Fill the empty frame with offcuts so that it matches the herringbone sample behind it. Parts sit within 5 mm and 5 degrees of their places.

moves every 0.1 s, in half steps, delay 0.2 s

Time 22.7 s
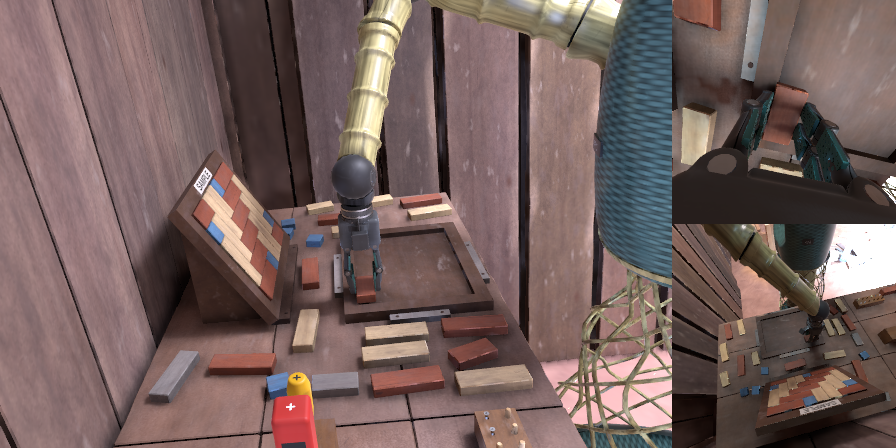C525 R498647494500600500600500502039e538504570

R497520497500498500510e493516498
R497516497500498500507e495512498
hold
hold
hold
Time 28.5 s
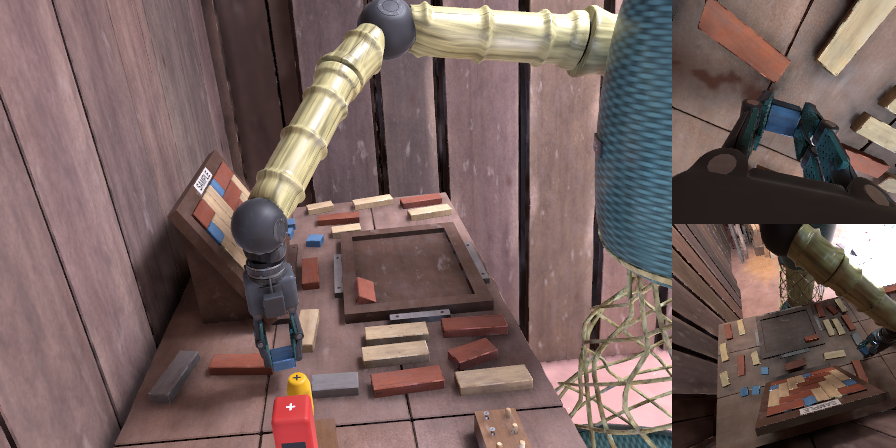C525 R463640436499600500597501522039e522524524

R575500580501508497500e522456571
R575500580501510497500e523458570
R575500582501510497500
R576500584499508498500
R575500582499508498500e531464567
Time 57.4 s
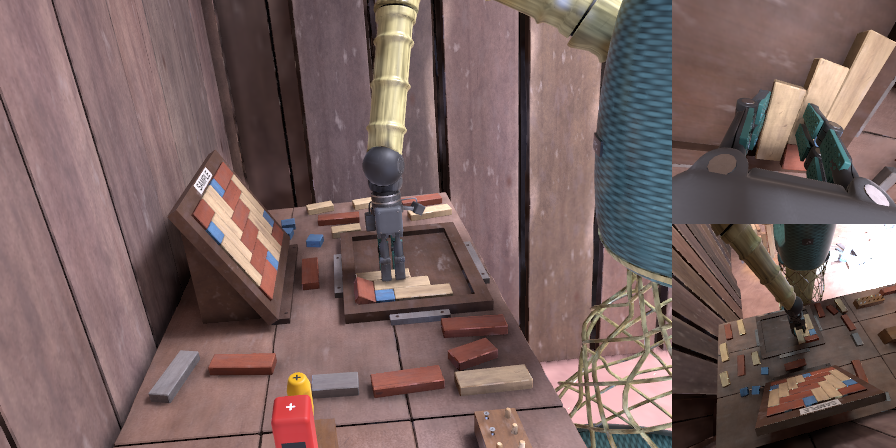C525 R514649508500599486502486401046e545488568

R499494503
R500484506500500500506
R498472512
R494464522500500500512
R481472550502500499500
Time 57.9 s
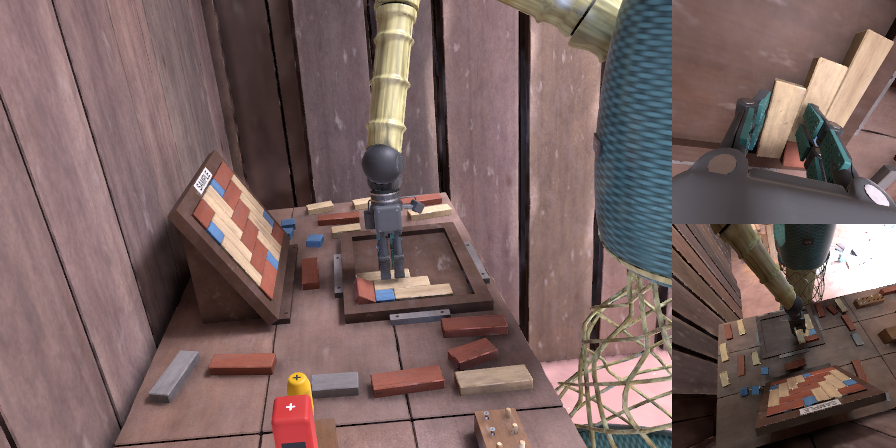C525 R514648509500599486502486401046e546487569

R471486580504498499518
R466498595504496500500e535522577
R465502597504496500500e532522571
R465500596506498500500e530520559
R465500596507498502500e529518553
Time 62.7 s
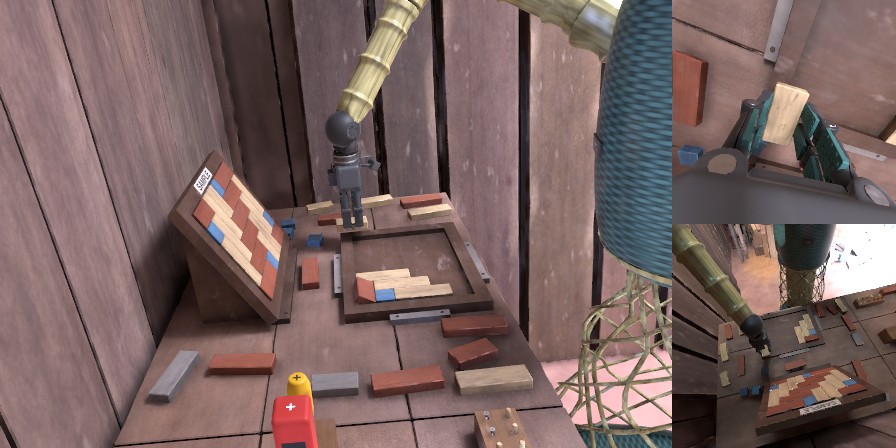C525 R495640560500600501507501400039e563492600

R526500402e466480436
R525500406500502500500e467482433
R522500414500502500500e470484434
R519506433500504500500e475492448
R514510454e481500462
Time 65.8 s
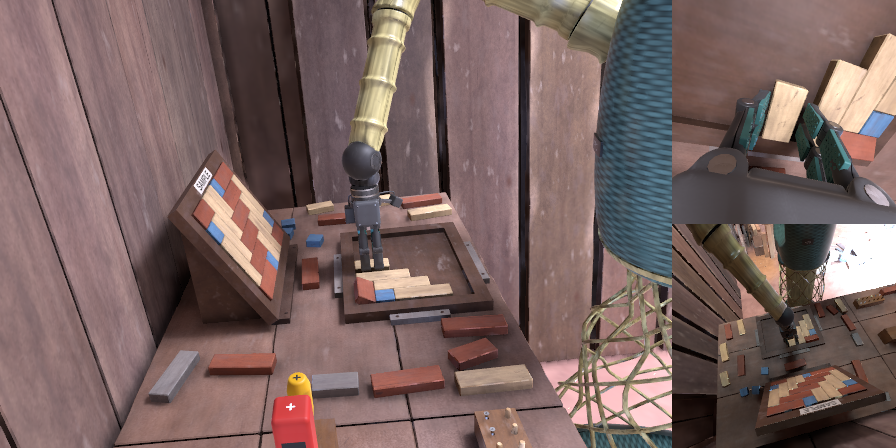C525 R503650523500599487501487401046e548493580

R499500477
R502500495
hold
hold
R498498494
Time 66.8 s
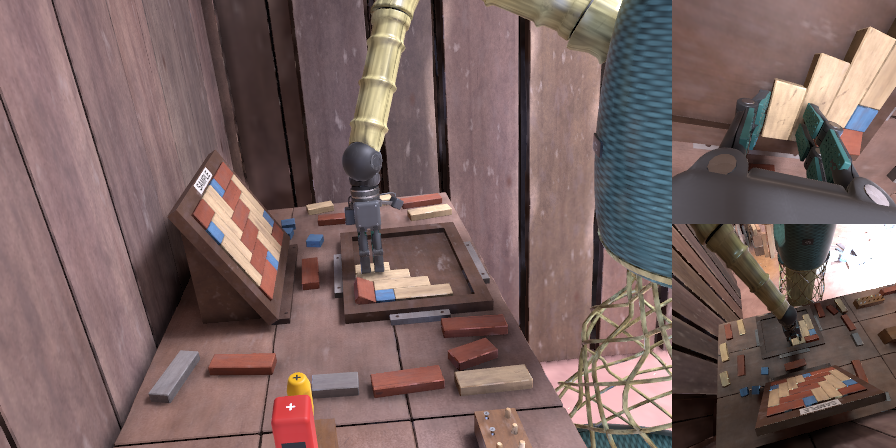C525 R503648518500599486502486401046e547493578

R469472542502506499500e524500538
R453486566506508498506e519514542
R445498578506510498500e513522538
R442500581506510500500e508520531
R442500581508510499500e506520526
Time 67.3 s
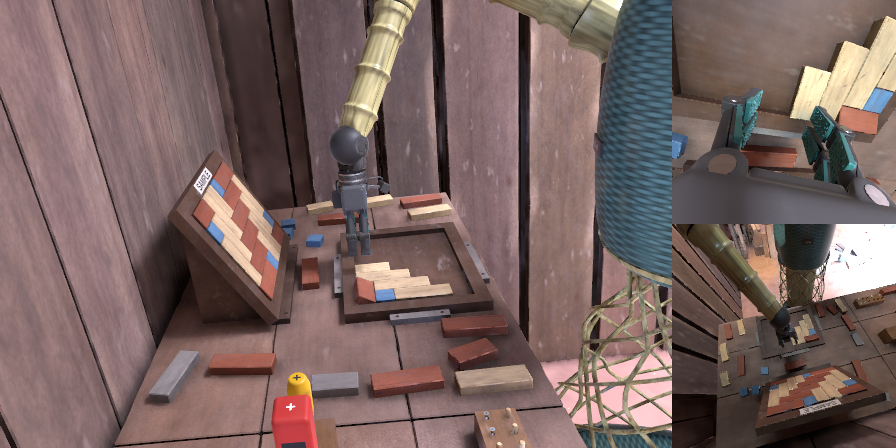C525 R496642529500599488497488401065e553492586

R442500581508512499500e504520520
R442502581509512501500e500522515
R442500583509510501500
R443500578507510502500
R445502573507510502500
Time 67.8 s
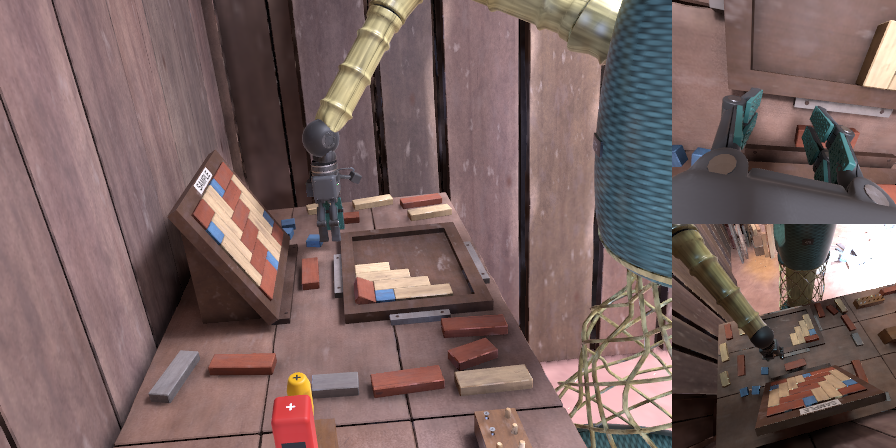C525 R480642553500600494487494401065e555498594

R458508557507510502500
R472514539506508500500
R486512518504504500500
R495506504
hold
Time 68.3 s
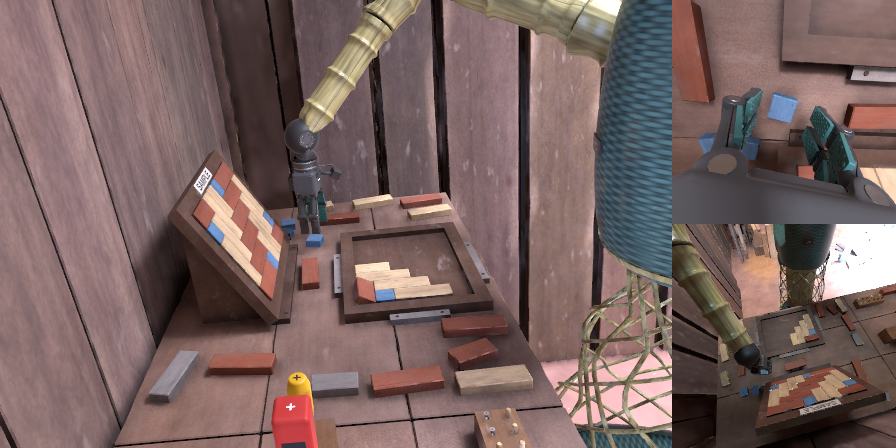C525 R468644569501600499478499402065e553504595

hold
hold
R503520497500500500487e494516502
R505540496e489526500
R506542498e488524496
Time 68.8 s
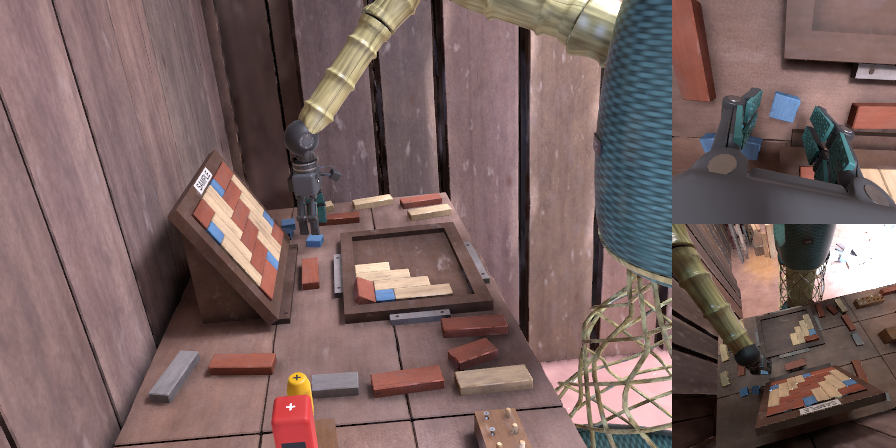C525 R468645569500600500478500402065e552505594

R502526499e490516495
R501512497e496508500
Re498504501
hold
R500500500500500500460
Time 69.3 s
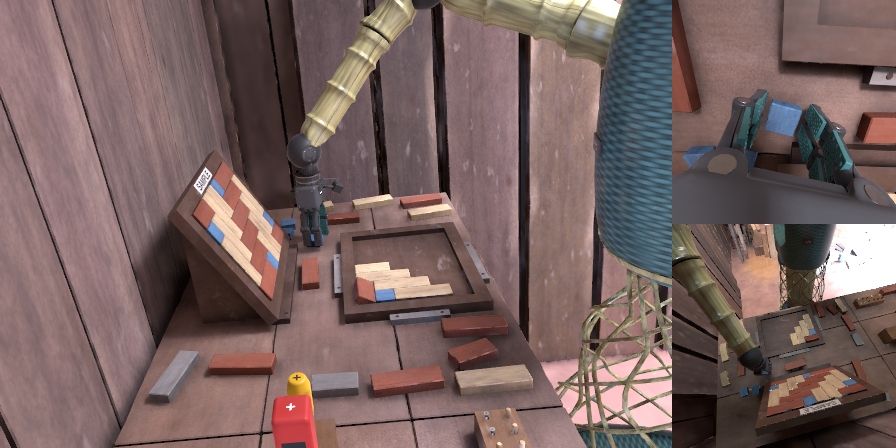C525 R469653568500600500478500402052e549510594

R500498500500500500460
R502498499500500500460
R502498499500500500490
R500500500500500500490
R500500500500500500490
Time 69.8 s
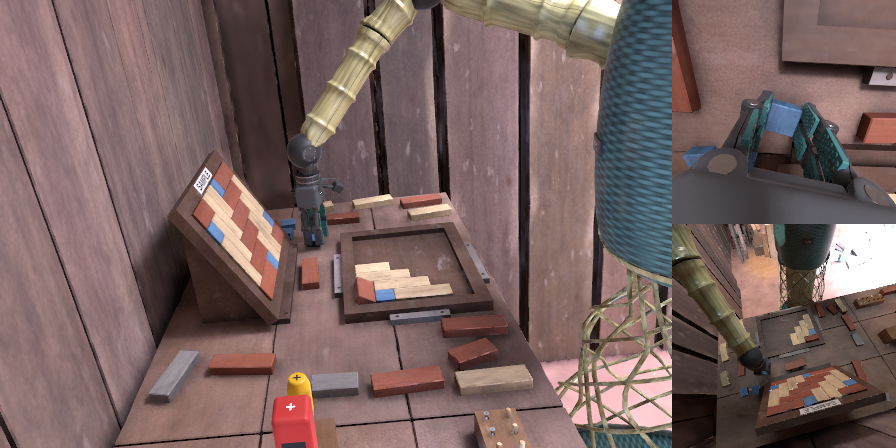C525 R469653568500600500478500402039e550510594

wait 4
R499488498
R499474498
R504454494
R512442487500498500500e520458503
R531448464500494500500e520452496
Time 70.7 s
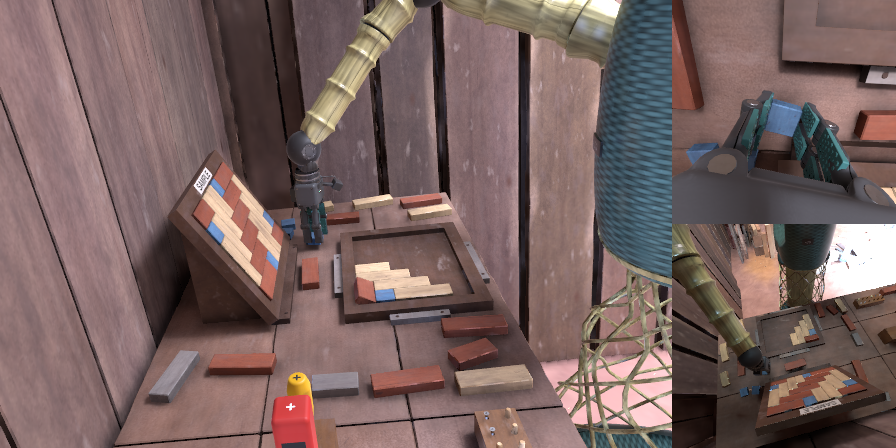C525 R469650568500600500478500402039e550508594

R552470441500490500500e514454486
R561486431502488499500e506458476
R564494428501486497500
R564498428499486498500
R565500429499488498500
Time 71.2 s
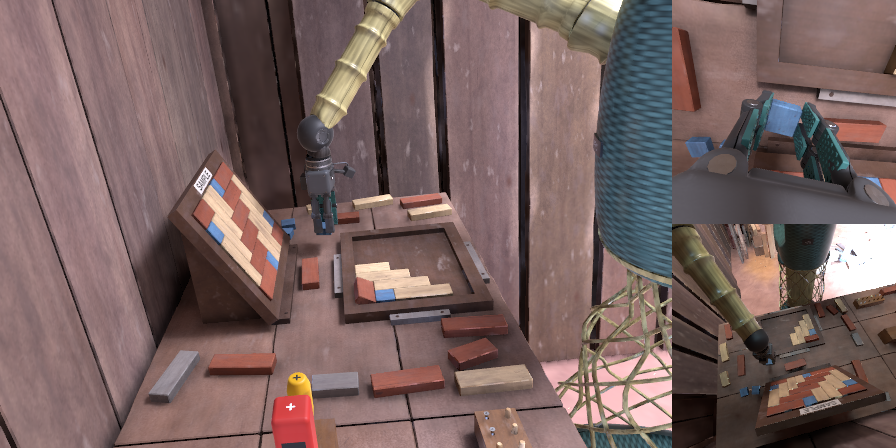C525 R479640557499600500485500401039e555495591

R563500430499488498500e495472465
R559502432499488498500e494478468
R545506446498488501500
R529512465498490501500
R515512483
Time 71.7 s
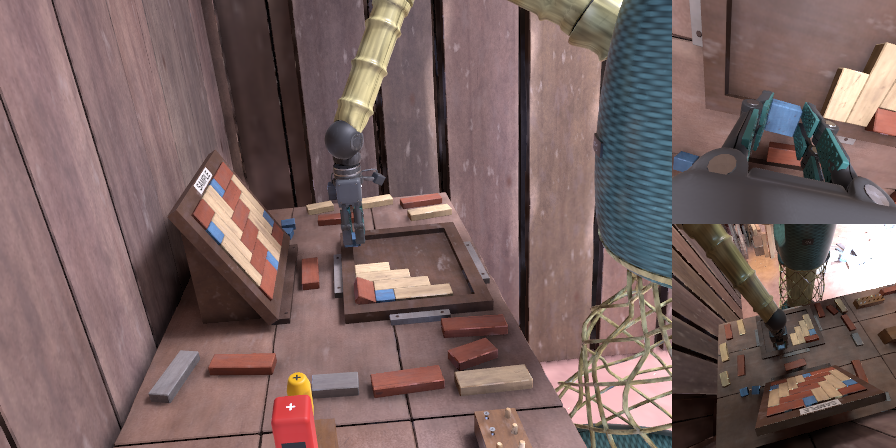C525 R496640537500600501497501400039e553486581

R505506496
R502502499
hold
hold
hold
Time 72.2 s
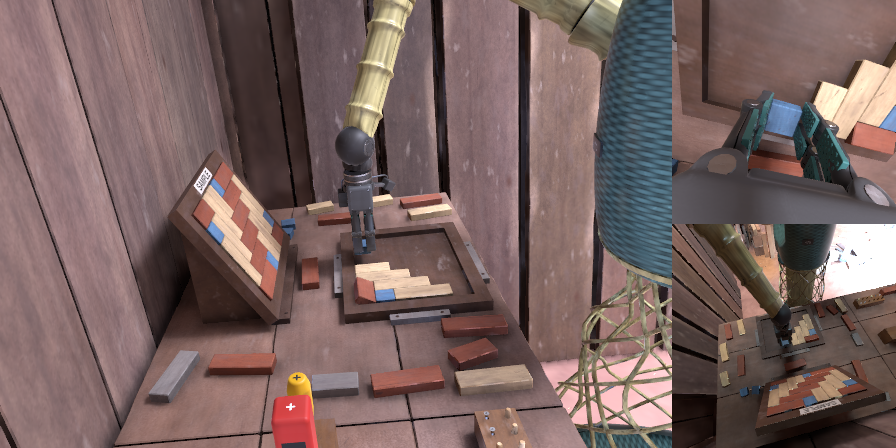C525 R500642532500600500501500400039e551485577

R499512498
R499524498
R497530497
R493528498
R496522500e486516493
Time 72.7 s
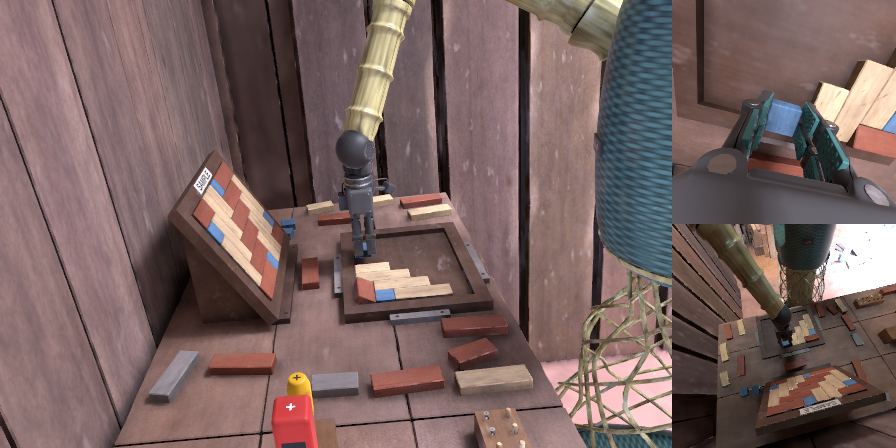C525 R500645532500600500502500400039e550487576

R497516499e490512495
R497508499e494506496
R497504499503500501510e496502495
R497502499503500501507e499502496
Re499500498
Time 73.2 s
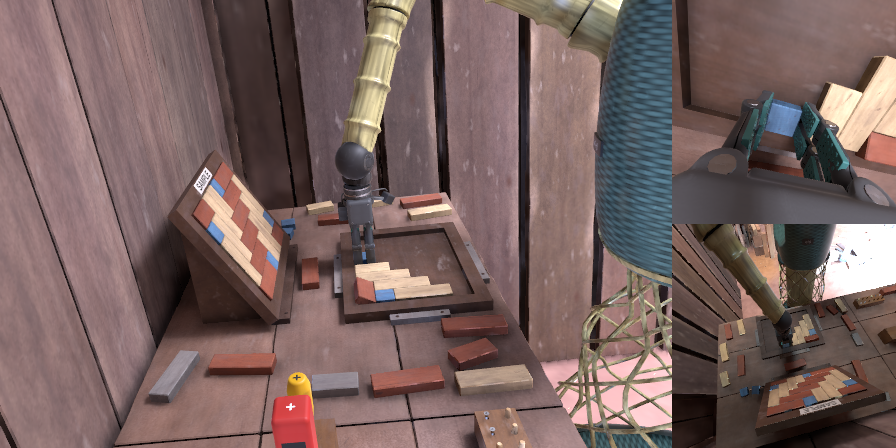C525 R499651532500600500502500400039e546491575

hold
R498498501497502499500e502500506
R498492501483502500500e519508544
R498486501472500500500e534516575
R499488492479500502500e519506538
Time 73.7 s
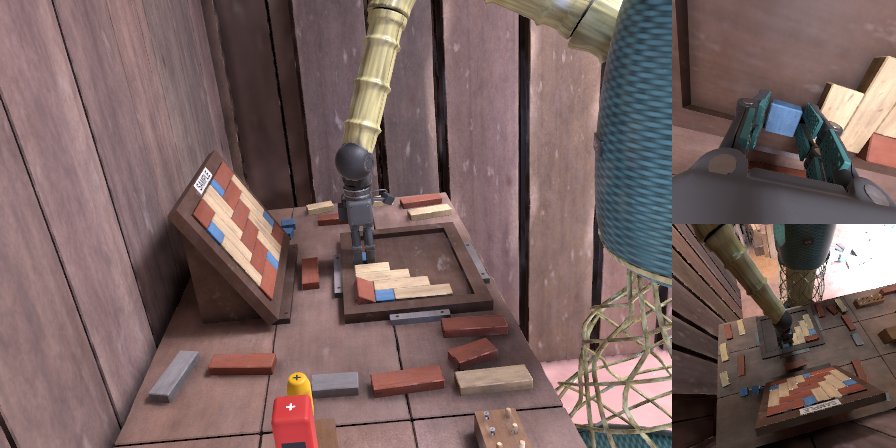C525 R499651532500600500502500400046e546491575

R499496477492502501500e499494492
R498498468e489496478
R499498477e492496484
Re495502493
R502502499
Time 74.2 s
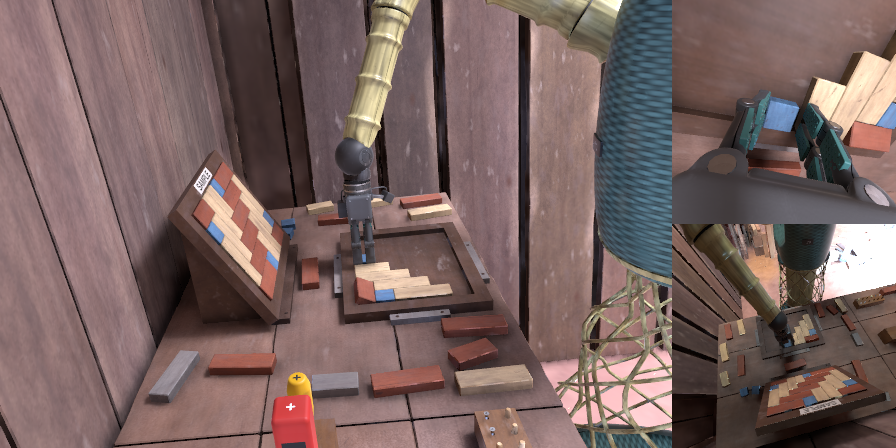C525 R499649528500599487501487401046e549492581

hold
hold
R499494503
R500486504500500500508
R501478502
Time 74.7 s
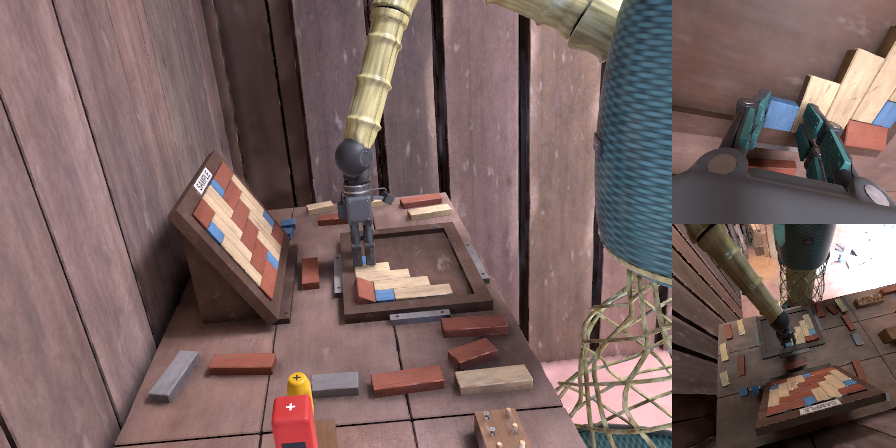C525 R499649527500599486501486401046e549492580

R501474497500496500500
R498476490500488500500
R498482484500480500500
R498488479503472501500
R499492475503466501500
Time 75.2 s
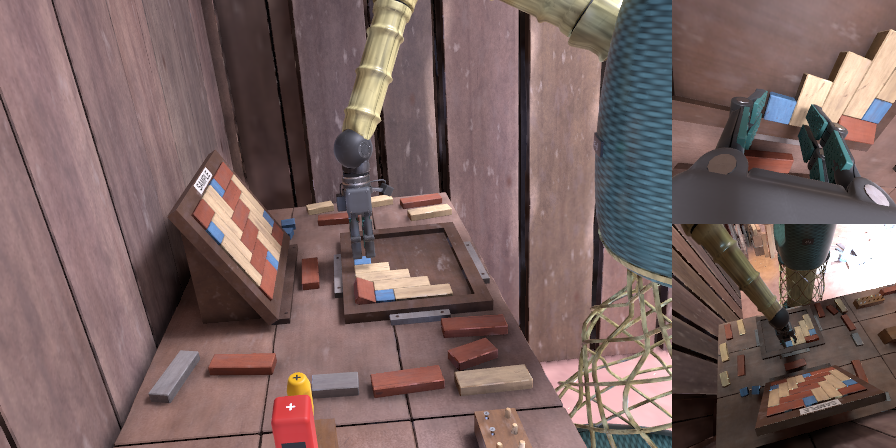C525 R499644527500599486505486401054e551489582

R500494472503464501500
R499498475503464501500
R498498473503464501500e490516497
R498500473502464499500e489518500
R498500473500464500500e488518496
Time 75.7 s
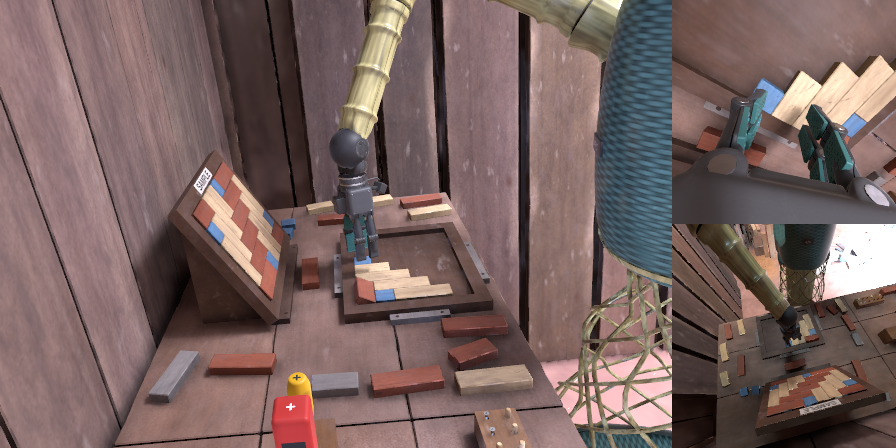C525 R499642520503599489536489407054e550490580

R500500472500464500500e489514494
R500500472500464500500e488514492
R498498473502466499500e488516492
R498500473502466499500
R498500473500464500500
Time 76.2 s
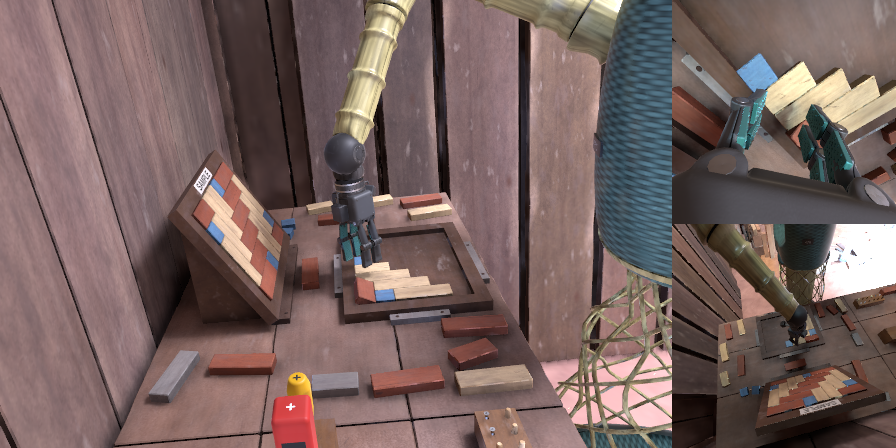C525 R498642513506599492566490425054e546495579

R498498473500464500500
R498500473499464498500
R500500472499464498500
R501502474499464498500e487520494
R498500473499464498500e488522496
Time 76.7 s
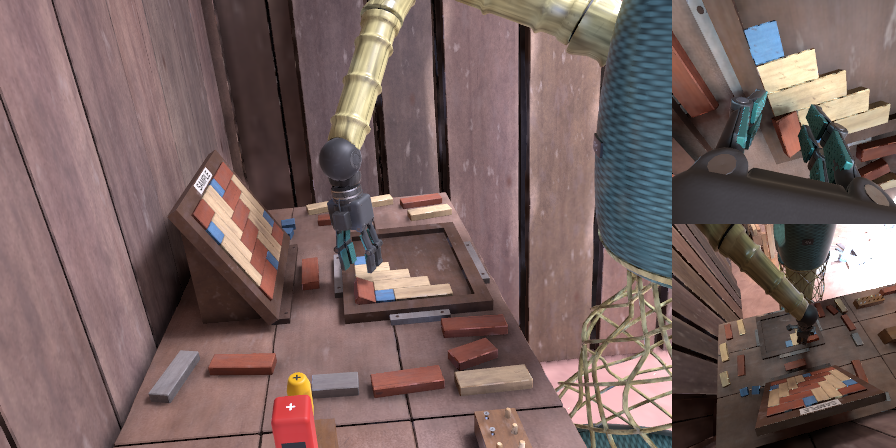C525 R497641505509599496587490452054e543499576

R498500473499466498500
R498500473499466496500
R498498473499466496500
R500500472497470499500
R501502474497476499500
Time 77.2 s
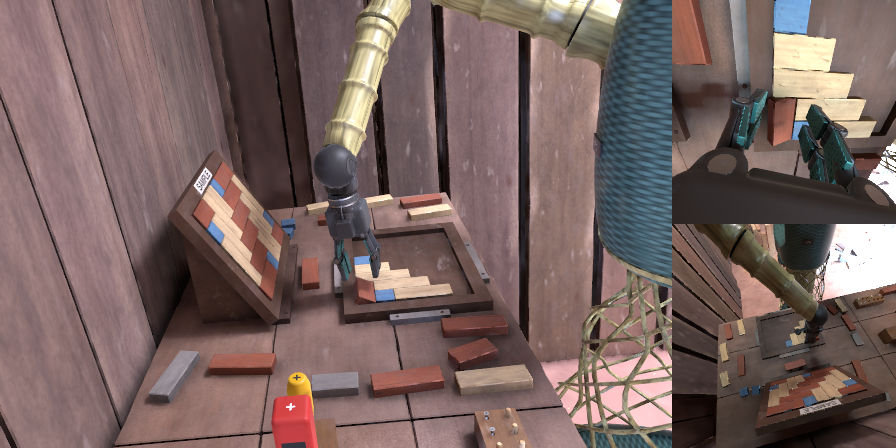C525 R497642498513599499598487484054e539504573

R500500483499486498500
R498498490
hold
hold
hold
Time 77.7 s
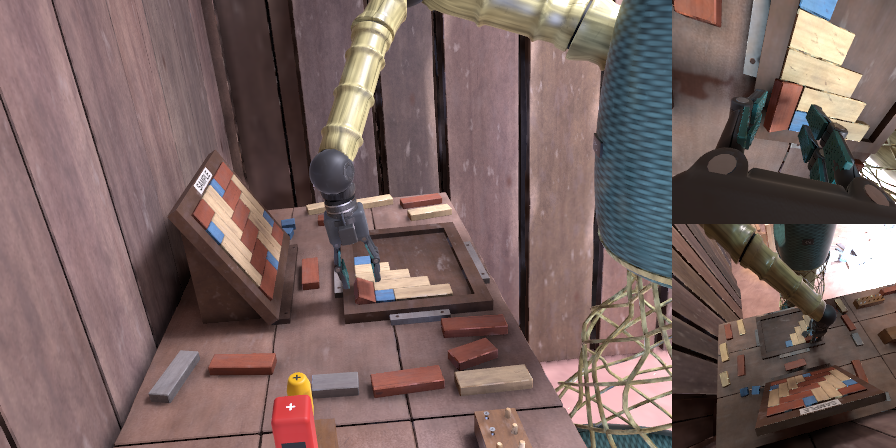C525 R497642492515599500599485502054e537506570

R501512497
R501522497e494516500
R501526497e492520501
R502526499499500503500
R504520499
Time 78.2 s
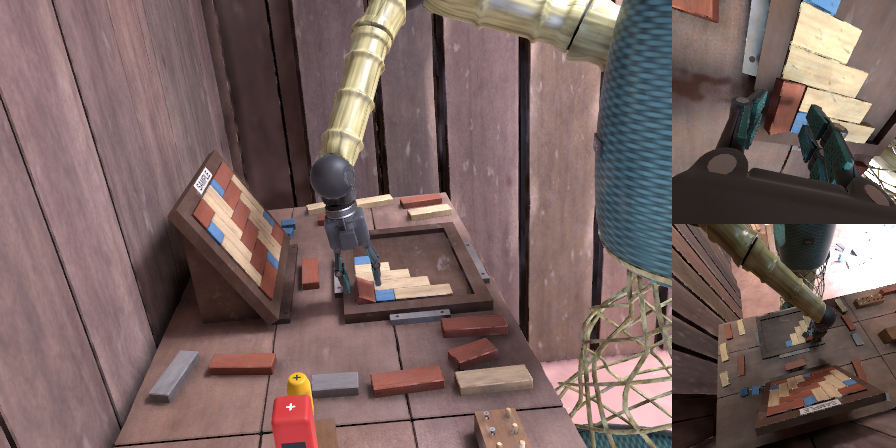C525 R497645492514599500599486502054e536508569

R504510499500500500500
R504504500
R506502500
R508500499
R511500500
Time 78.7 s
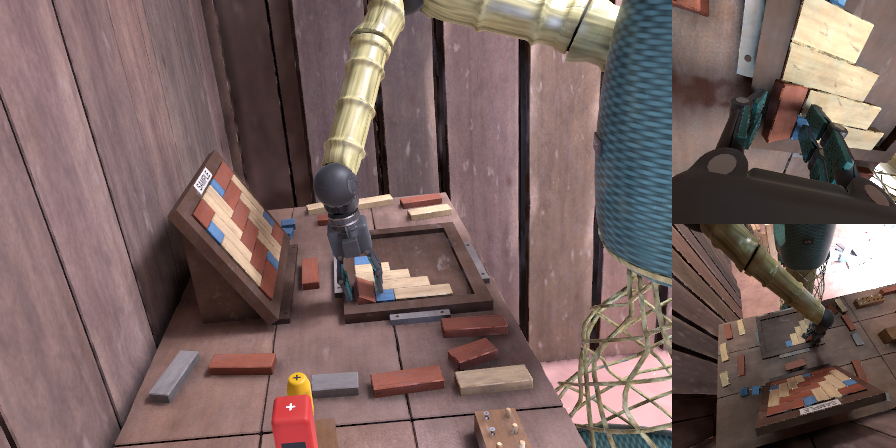C525 R498649492514599500599486502054e535510569

R509500501
R506498500
R504498500
hold
R496500500
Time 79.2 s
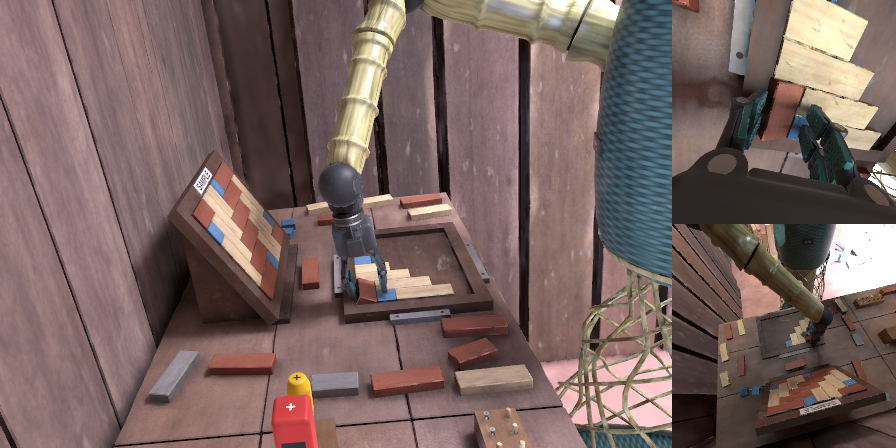C525 R500648492514599500599486502054e535509569

R489498500
R491494499
R495486498
R497476499
R500472500e511486511
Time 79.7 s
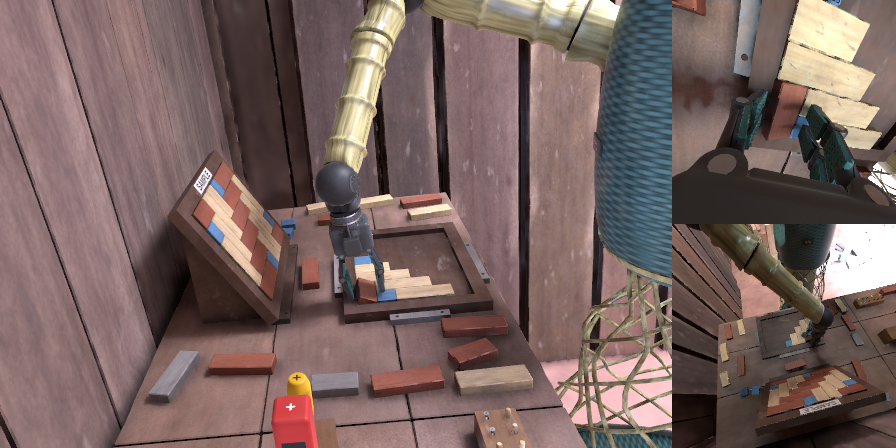C525 R498648492514599500599486502054e535509569

R500478500
R500486500
hold
hold
hold
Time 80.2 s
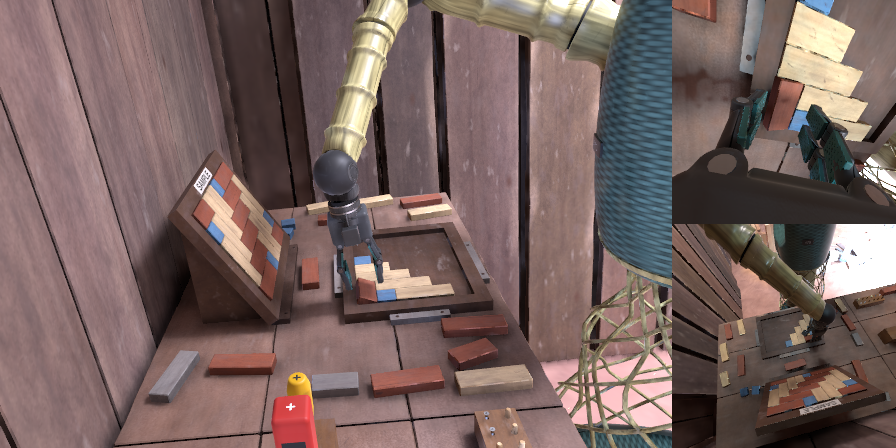C525 R498642492514599500599486502054e537506570

R501508497
R501516497
R501522497
R499526498
R499522498
